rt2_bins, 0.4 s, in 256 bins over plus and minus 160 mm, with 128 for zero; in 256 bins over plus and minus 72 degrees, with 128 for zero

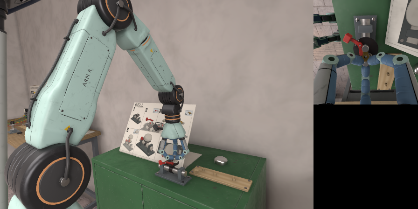R 408 1 82, 0 0 -100, 85 -52 0, 8, tips 0 -12 132, 11 6 132, -10 5 132. Base. Camera -138 -377 387, 76 63 -13, 63 -77 -7

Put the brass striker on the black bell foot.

0 128 128 123 128 128 128 255 128 128 128 129 127 128 128 128 128 128 128 128
